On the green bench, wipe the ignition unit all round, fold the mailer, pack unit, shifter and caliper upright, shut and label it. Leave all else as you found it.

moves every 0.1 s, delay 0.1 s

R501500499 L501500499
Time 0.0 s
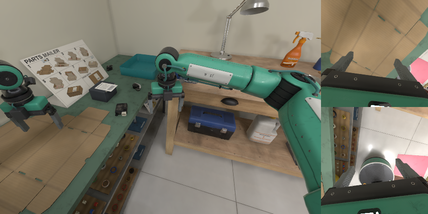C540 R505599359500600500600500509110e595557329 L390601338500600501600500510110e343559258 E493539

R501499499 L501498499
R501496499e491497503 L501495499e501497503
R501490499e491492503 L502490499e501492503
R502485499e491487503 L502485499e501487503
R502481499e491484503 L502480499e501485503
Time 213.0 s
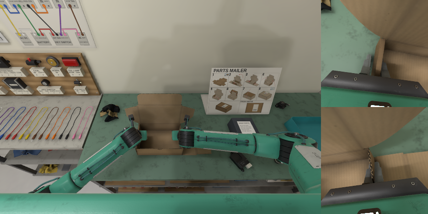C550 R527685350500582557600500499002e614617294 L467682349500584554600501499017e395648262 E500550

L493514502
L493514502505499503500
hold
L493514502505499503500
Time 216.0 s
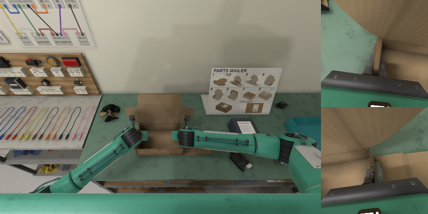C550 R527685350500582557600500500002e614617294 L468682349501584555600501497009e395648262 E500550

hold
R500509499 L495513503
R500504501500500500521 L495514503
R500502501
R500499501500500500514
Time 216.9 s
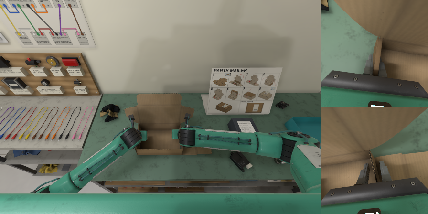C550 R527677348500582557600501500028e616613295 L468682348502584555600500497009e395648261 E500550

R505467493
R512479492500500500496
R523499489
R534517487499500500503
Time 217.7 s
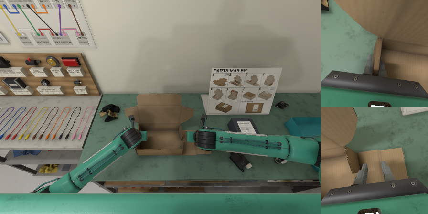C550 R547675339499586550600501500059e633603283 L468682348501584555600500497009e395648261 E500550

R522510493462501503535
R518509494464501503500
R511515496477500502500
R505522498e494504505
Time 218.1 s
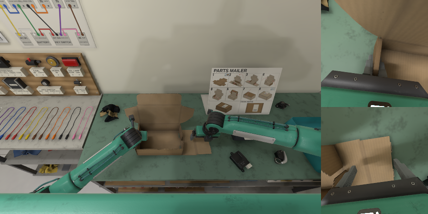C550 R557680336495600504600505497099e634598286 L468682348501584555600500497009e395648261 E500550

R501517499
hold
hold
hold
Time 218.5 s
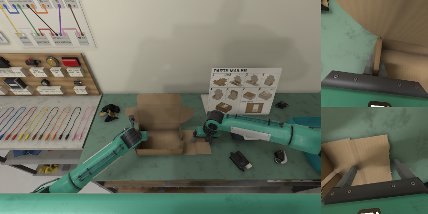C550 R557686336494600500600506497099e633599287 L468682348501583555600500497009e395648261 E500550

hold
L496514502
R499499500
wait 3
R498500500
R498502500
R499503500
R499503500
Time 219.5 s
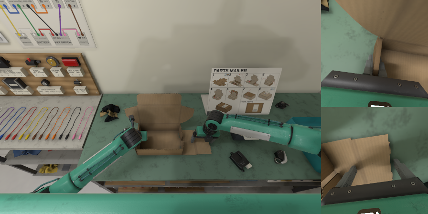C550 R557686336495600500600505497099e633600287 L468682348502583555600500497009e395648261 E500550

R499503500
hold
R498502500
R496502500
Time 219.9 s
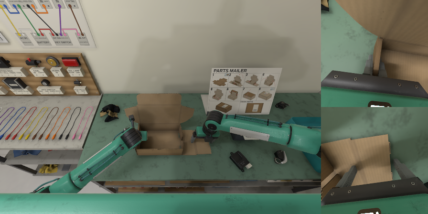C550 R557686336495600500600505497099e632600288 L468682349502583555600500497009e395648261 E500550

R495501500
R493501500
R491501500
R490501500
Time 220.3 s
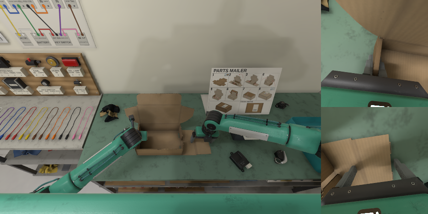C550 R556686336496600500600504497100e631600288 L467682349501583555600500497009e395648261 E500550

R491501500
R492501500
R491500500
R491500500500500502500
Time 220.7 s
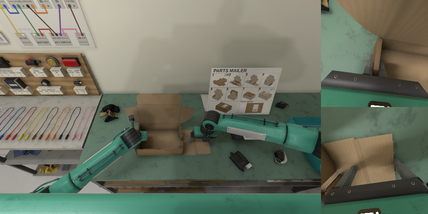C550 R554687336497600500600503497101e630601289 L467682349501583555600500497009e394648261 E500550

hold
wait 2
R493499500
R493498500
R493495499
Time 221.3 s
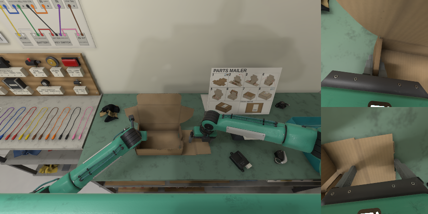C550 R554687336497600500600503497101e630601289 L467682348501583555600500497009e394648261 E500550

R493491499
R492487500
R491485500
R489482500
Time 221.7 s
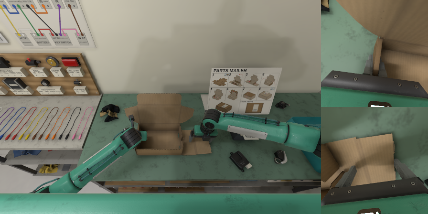C550 R553681336497600500600503497101e631599289 L467682349501583555600501497009e394648261 E500550

R487479500500500502472
R484477500
R478477500500499503460
R466484500500499503470
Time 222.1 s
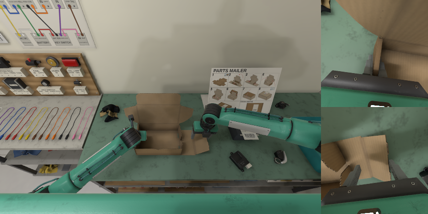C550 R550672336497600500600503497053e630597292 L466682349501583555600501497009e394648261 E500550

R463492500e482505517
R475495500
hold
R499499500 L499513501
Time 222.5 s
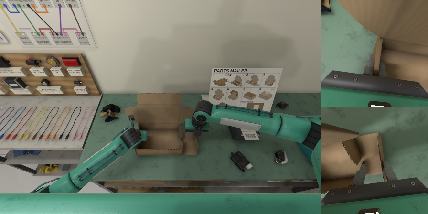C550 R541670336496600500600504497046e626598297 L467682349501583555600501497009e395648261 E500550

R499500500500500501500
hold
R499500500
hold
R504495500500500502491
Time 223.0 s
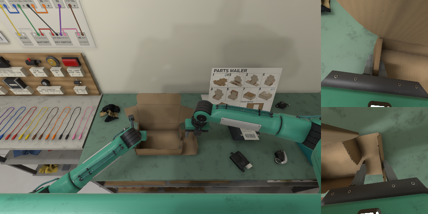C550 R540670336495600500600505497046e626598296 L467682349501583555600501497009e395648261 E500550

R515483500500500505500
R528479500500500509478
R540490499500500513500
R547506499500500515487
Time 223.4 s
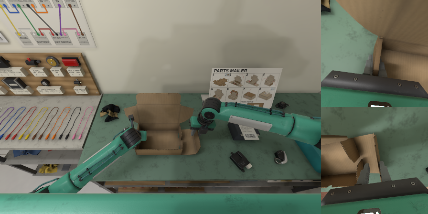C550 R549664336485599500599515497023e638593285 L467682349501583555600500497009e395648260 E500550

R547514500500500516500
R538522500500500516491
R523534500500501517500
R505540500501501516500
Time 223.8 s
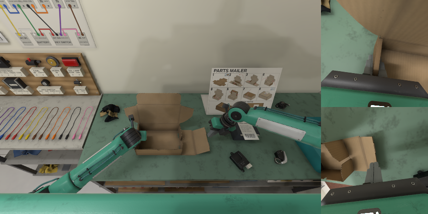C550 R567673335459591501591541497000e647591270 L467682349501583555600501497009e395648261 E500550

R486534500501500514500e493518500
R472521500500500510500
R468510501500500507500
R470502500500500506500
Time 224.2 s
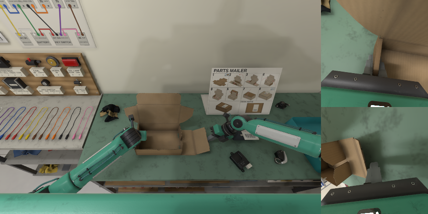C550 R560683336446584501584554497000e644597270 L467682349500583555600501497009e395648261 E500550

R468501499500500507500
R475491501501500509500
R480481500501500513500
R479477500500500515530
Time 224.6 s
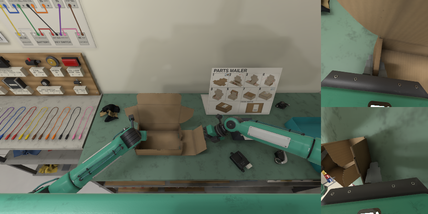C550 R550681336436577502577564498000e642601270 L467682349501583555600501497009e395648261 E500550

R473477500500500513500
R467479500500500511540
R464481500500500508536e492506510
R463486501500500505528
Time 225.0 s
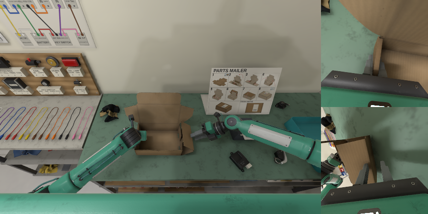C550 R537671336422563503563578498057e640604272 L467682349501583555600501497009e394648261 E500550

R465489503502502504500
R470492503503504502503
R475496504504505497500
R480500505505505491495
